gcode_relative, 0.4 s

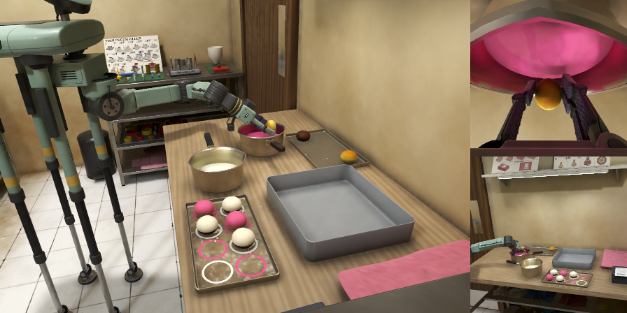R 839 -28 81, 74 20 -65, -27 96 0, 47. Base. Camera 779 -1249 556, -5 90 -43, 100 3 -5

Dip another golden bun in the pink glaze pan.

G91 G1 X3.3 Y1.4 Z-18.0 A0.7 B-2.5 C0.0 S62.7
